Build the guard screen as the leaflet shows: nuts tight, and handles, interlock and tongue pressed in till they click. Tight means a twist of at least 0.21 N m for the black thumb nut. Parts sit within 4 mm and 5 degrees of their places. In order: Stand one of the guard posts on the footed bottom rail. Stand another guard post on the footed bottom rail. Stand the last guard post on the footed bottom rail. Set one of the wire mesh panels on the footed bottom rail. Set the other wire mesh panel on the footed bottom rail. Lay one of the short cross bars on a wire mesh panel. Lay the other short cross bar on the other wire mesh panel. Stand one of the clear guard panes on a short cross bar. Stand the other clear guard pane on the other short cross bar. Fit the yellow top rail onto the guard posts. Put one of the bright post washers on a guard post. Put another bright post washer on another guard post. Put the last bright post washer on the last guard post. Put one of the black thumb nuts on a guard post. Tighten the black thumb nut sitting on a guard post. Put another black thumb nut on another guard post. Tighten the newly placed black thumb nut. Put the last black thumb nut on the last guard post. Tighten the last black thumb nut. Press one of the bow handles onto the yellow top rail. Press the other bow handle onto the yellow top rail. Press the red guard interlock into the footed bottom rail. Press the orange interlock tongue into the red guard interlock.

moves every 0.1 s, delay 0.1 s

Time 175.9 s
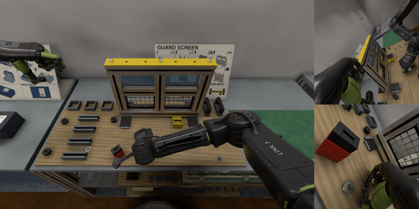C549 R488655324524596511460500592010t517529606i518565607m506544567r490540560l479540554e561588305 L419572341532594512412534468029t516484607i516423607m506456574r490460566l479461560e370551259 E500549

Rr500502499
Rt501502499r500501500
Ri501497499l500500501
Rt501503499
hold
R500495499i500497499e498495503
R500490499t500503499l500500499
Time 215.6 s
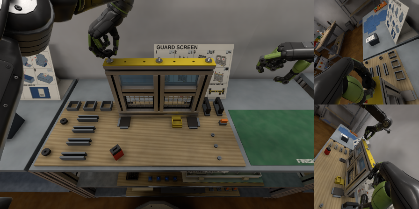C549 R585571341468594512412466533025t516519606i517575608m506544574r490540566l478539559e630554259 L456566368500600499595501530025t515473624i523433625m506432625r490457556l478459551e448517306 E500549

L499501497
L499504497
L498505498
L498504499
L499503499
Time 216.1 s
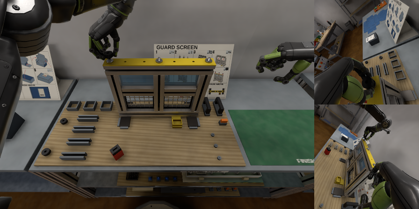C549 R585571341468594512412466533025t516519606i517575608m506544574r490540566l478539559e630554259 L456568367499600499595501530025t515473624i523433625m506432625r490457556l478459551e447517306 E500549

L499503498
hold
hold
hold
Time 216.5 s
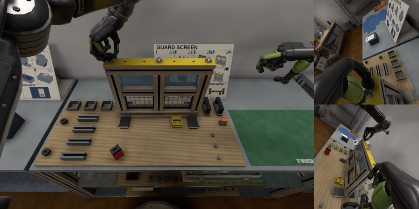C549 R585571341468594512412466533025t516519606i517575608m506544574r490540566l478539559e630554259 L456569367499600499595501530025t515473624i523433625m506432625r490457556l478459551e447517306 E500549

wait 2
Lt501490498i500506499
L498500499500503499500
L497500499500520499500
L497500499500538500500
L497500498500549500500
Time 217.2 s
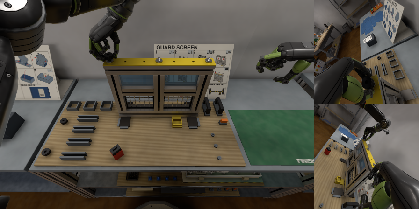C549 R585571341468594512412466533025t516519606i517575608m506544574r490540566l478539559e629554259 L456569368500600499599500510025t515473624i524433625m506433625r490457556l478459551e440512303 E500549

L497499499500553500500
L497499500500555500500
L498500500500555500500t501488497i499504499
L498500500500555499500
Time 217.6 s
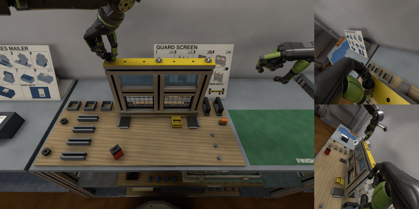C549 R585571341468594512412466533025t516519606i517575608m506544574r490540566l478539559e629554260 L456569368500600499583500444025t515473624i524434625m506433625r490457556l478459551e425507298 E500549

L498500499500556499500e450512482
L498500499500554499500
L498499499500550500500
L498500500500548499500e471525494
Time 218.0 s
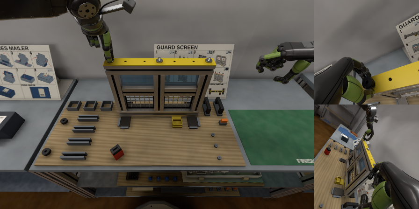C549 R585571341468594512412466533025t516519606i517575608m506544574r490540566l478539559e630554260 L456569367500600499516499401025t516473624i524433625m506433625r490457556l478459551e404512291 E500549

L498500501500546499500
L499499500500545499500e485535506
L499499500500546499500e492544513
L498499499500546499500
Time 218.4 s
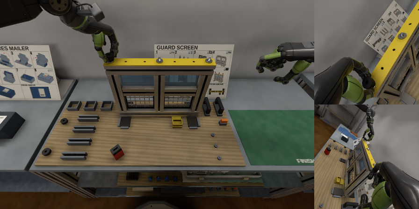C549 R585571341468594512412466533025t516519606i517575608m506544574r490540566l478539559e630554260 L456569367499600499442499419025t516473624i524433625m506433625r490457556l478459551e394529292 E500549

L498500499500548499500
L500499499500551499500
L500499499500551499500t499489497i499506498
L500499498499548500500
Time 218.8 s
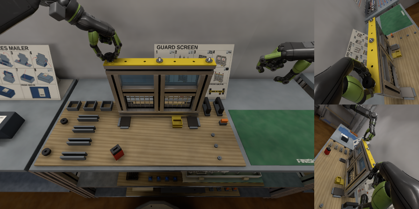C549 R585571341468594512412466533025t516519606i517575608m506544574r490540566l478539559e630554259 L456569368499600500405499469025t516473624i524433625m506433625r490457556l478459551e399536298 E500549

L500500498499544500500t499491497i499505498m500504499
L500499498499529500500t499496500i500502500m500502500
L500499497500512500500t500501500i500499500m500499500
Lt500502500i500497500m500497500
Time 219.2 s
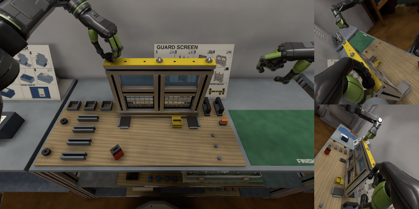C549 R585571341468594512412466533025t516519606i517575608m506544574r490540566l478539559e630554259 L456569368500600500404501529026t516474624i524433625m506433625r490457556l478459551e418537308 E500549

Lt500504500i500495500m500495500
hold
Lt500503500m500498500r500501502l500501501
Lt499502500m500499500r500502504l500501503
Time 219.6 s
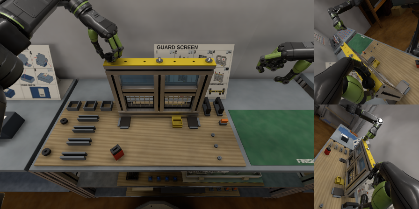C549 R585571341468594512412466533025t516519606i517575608m506544574r490540566l478539559e630554259 L456569368500600500405500530034t516477625i524428625m506428625r490457556l478459551e418537308 E500549

L499499498500499500500r500503505l501502507
L498499498500486500500t499501500r500501506
L498499499500469500500l500500503e461500482
L497499498500458500500r500500504l500500502
